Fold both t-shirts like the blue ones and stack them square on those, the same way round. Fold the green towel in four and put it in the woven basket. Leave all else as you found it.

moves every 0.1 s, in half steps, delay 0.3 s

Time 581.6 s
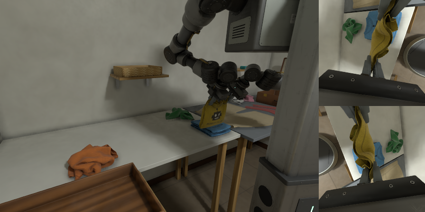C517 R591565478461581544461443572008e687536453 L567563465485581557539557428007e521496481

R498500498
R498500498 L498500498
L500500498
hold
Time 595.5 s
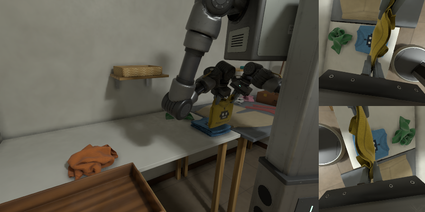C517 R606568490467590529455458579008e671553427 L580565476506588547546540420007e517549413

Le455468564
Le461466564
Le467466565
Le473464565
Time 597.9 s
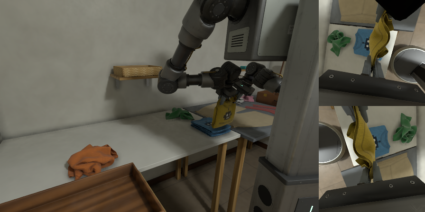C517 R611568491468591528455459579008e672553426 L587566478504588547545541421007e509530452

hold
L500500498
hold
L500498500
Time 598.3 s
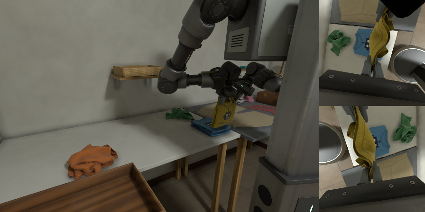C517 R610568491468591528454459579008e672553426 L586566477504588547546541421007e509530453

R502498500 L502498500
hold
R502500500
hold
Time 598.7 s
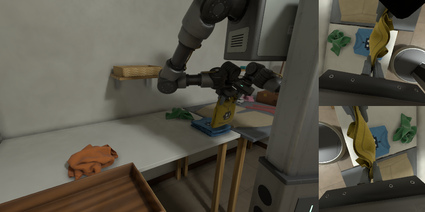C517 R610568491468591528454459579008e672553426 L586566478504588547546541421007e509530453

hold
hold
hold
hold
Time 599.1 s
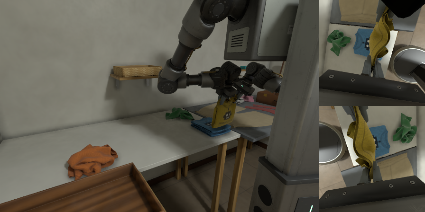C517 R611568491468591528454459579008e672553426 L586566477504588547546541421007e509530453

B504500506
B513500521
R498500502 B525501540
B533502553
B536502555
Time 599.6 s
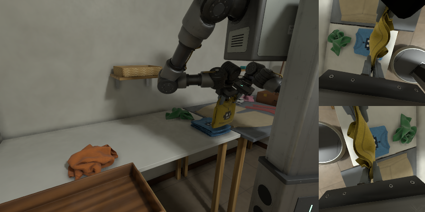C517 R608568493467590528453459578008e671553429 L585566478503588548547541422007e508530452

L494502504 B530501546
B520501531
hold
L509496489
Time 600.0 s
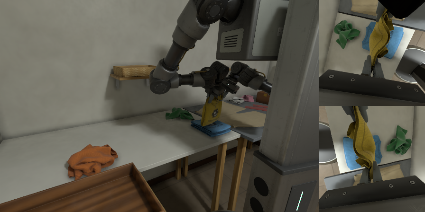C517 R590568507464591522441460570008e662553451 L568567489496588547558540429007e497530450

hold
L502500502
hold
hold
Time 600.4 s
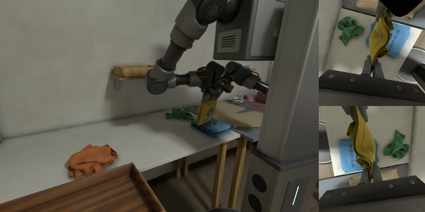C517 R588568506463590521440459569008e660553454 L567566488495588548560541431007e496531449

hold
L502498496
hold
hold
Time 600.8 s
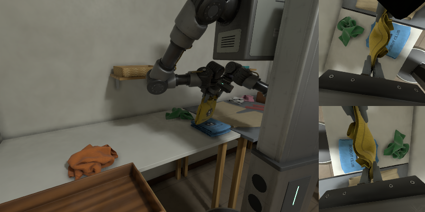C517 R587568507463591521440460569008e660553454 L566566489495588547560540431007e496531449

hold
hold
hold
hold
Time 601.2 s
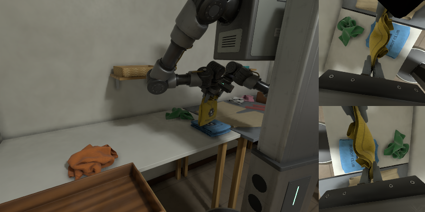C517 R587568507463591521440459569008e660553454 L566566489495588547560541431007e496531449

hold
hold
hold
hold
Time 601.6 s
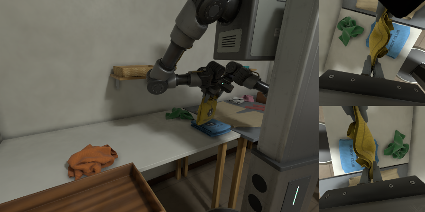C517 R587568507463591521440459569008e660553454 L567566489495588547560541431007e496531449

hold
hold
hold
hold
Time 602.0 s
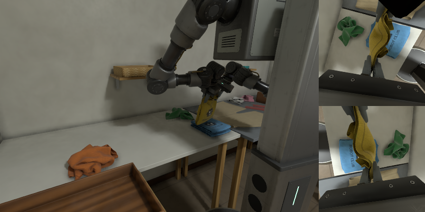C517 R587568507463591521440459569008e660553454 L566566489495588547560541431007e496531449

hold
hold
hold
hold
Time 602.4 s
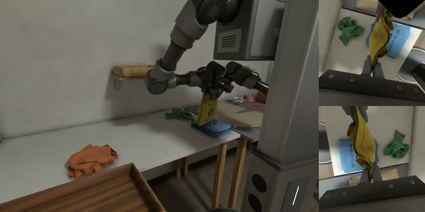C517 R587568507463591521440459569008e660553454 L566566489495588547560541431007e496531449

hold
hold
hold
hold
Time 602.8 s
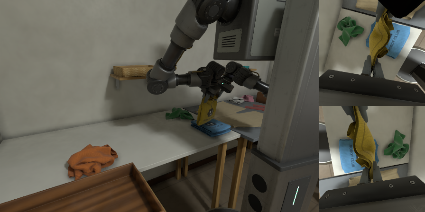C517 R587568507463591521440459569008e660553454 L566566489495588547560541431007e496531449

hold
hold
hold
hold
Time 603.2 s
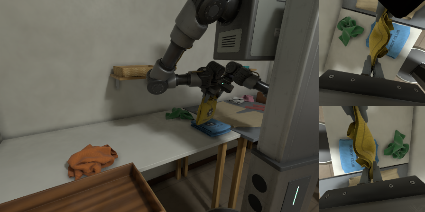C517 R587568507463591521440459569008e660553454 L566566489495588547560541431007e496531449

hold
hold
hold
hold
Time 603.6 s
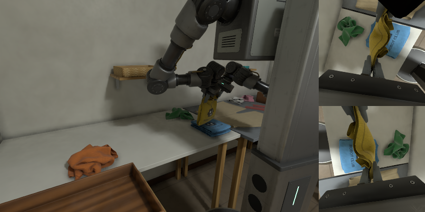C517 R587568507463591521440459569008e660553454 L566566489495588547560541431007e496531449

hold
hold
R506500496 L506500496
R513500489498502500500 L511500491500502498500
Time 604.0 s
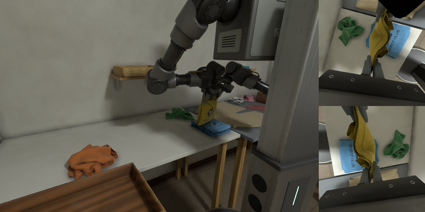C517 R587568507463591521440459569008e660553454 L566566489495588547560541431007e496531449

R521500482496504500500 L519500486498504498500
R526500480496504500500 L523500484498506498500
R528502478496504500500 L525500482498506498500
R528502478496504500500 L525500482498506498500
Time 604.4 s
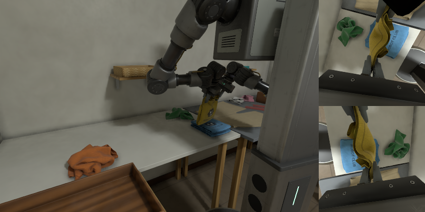C517 R590568505463591521441460570008e663553453 L568566487496588547559540430007e497531449

R526502478496504502500 L525502482498506498500
R526500478496504502500 L525502482498506498500
R526502478496506500500 L525500482498506498500
R528502478496506500500 L525500482498506498500
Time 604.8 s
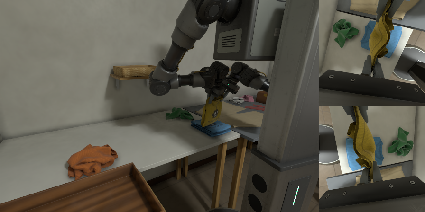C517 R595568501463591520444461573008e668553449 L573566484499589546556538427007e500532450

R528502478496504500500 L525500482498506498500
R528500478496504500500 L523502482498506498500
R526500478496504500500 L523500482498506498500e515498515
R526502476496504500500 L525500482498506498500e518494521
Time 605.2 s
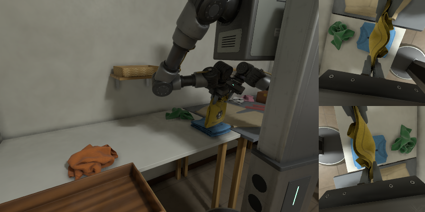C517 R601569496463591519447463576008e674553445 L578567480502589545553537424007e503534450

R528502478496504500500 L525500484498506498500e519498514
R528502478496506500500 L525502482498506498500e518506504
R526500478496506502500 L525502482498506498500e519504506
R526500478496504500500 L522502480498506498500
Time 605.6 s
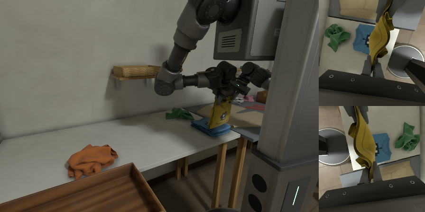C517 R606569491463591517449464578008e680552440 L583567477505590544550535421007e506533453

R521500484496504500500 L517500487
R515502489 L513500489498502500500
R507502493
hold
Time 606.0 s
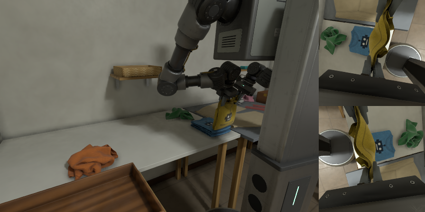C517 R612569487463591517452466581008e684551436 L588567473507590543548534419007e510534454

hold
hold
hold
hold
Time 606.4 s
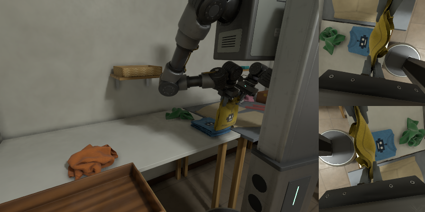C517 R613569486463591516453466581008e685550434 L589567472507590542547534419007e511534455

hold
hold
hold
hold
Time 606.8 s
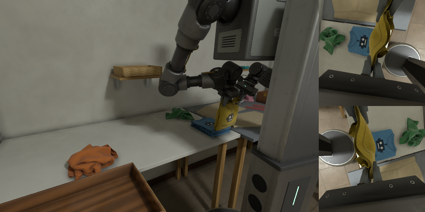C517 R613569486463591516453466581008e685550434 L589567472507590542547534419007e511534455

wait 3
R494510499 L494512499
R490522499 L490522499
R488522501500502496500 L488524503498500498500
R491516509499502492500 L491518509494500499500
R493514517499502490500 L491516517492500501500
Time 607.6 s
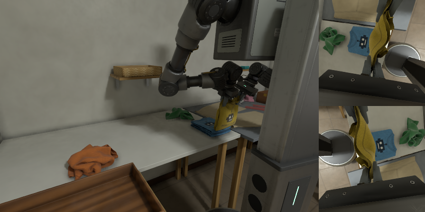C517 R612571486463591516453466581008e684551433 L588569472507591542547534419007e509535453

R492516521497504490500 L490516523492500501500
R486516529497504488500 L486516529494498501500
R481516534499502488500 L481518536494498499500
R479516536499502490500 L477520540492498499500
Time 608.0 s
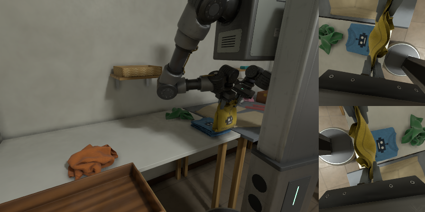C517 R610574488468593517452469582008e683551439 L586572475507592538547531417007e509539446

R479520538497502490500 L477524540492498501500e525524460
R481522538497502490500 L481524540494500501500e531520467
R481526540499502488500 L479526542494500501500e537522465
R479530540499502488500 L479530542494498501500
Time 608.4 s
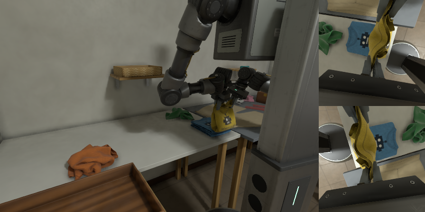C517 R606578495475596516452473583008e677552447 L582576482507594533548525416007e513544436

R479530538499502488500 L479532540494498501500
R479532538499502490500 L479534540494498501500
R481534536499502490500 L479536538492498501500
R483536534497502490500 L481538538492500501500
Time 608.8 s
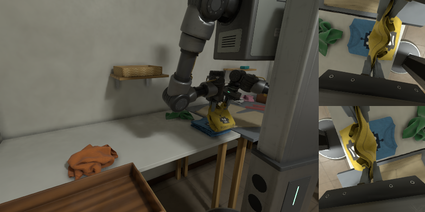C517 R602584503484597515451479584008e670552455 L578582490507596528549522415007e522549429

R485534531497502492500 L483536536494500499500
R490522521 L490524521
hold
hold
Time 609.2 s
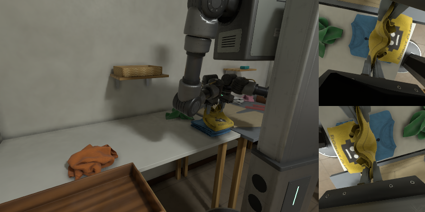C517 R598591511491599514451483585008e662552459 L573590498507597523549517414007e535551424

R500498500
L500500502
hold
hold
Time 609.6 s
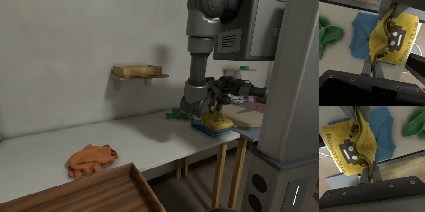C517 R597593512492599514451484585008e661552459 L573592500507597523549516415007e537552423

hold
hold
Le501502490
Le502504482
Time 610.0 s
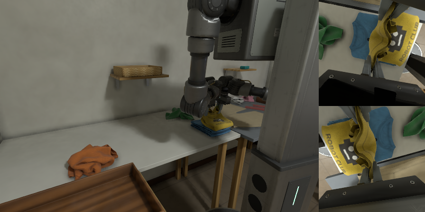C517 R597593513491599514451484585008e661552459 L572592500507597523549516415007e537552423

Le504504478
Le508502479
Le510502481
Le511502483
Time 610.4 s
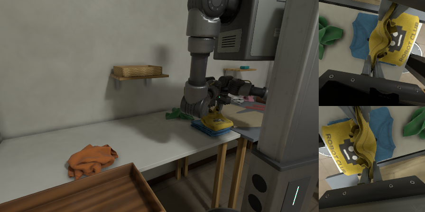C517 R597593513491599514451484585008e661552459 L573592500507597523549516415007e538552420

Le513502485
hold
R496504502 L498502502e515502493
R485514509498500498500 L485514513498500500500e516500501
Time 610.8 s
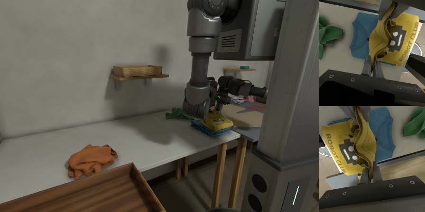C517 R597593513491599514451483585008e661552459 L572592500507597523549516415007e539553417

R475524518 L474526522496500502500e515498511
R476530524496500496500 L472534528494500501500
R482534524494500497500 L478536528494500497500
R488536525494500497500 L486538527494500495500
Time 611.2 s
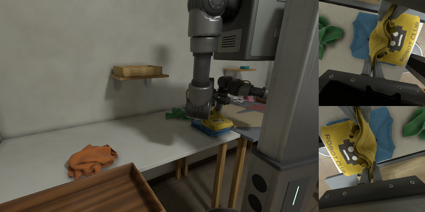C517 R595594514492599513451484586008e657552459 L571594501507597522549516414007e542553417

R494536523494500497500 L492536527494500497500
R498532520496500496500 L496532524494500499500
R500528518496500496500 L496528520494500499500
R501524514496500496500 L497524514
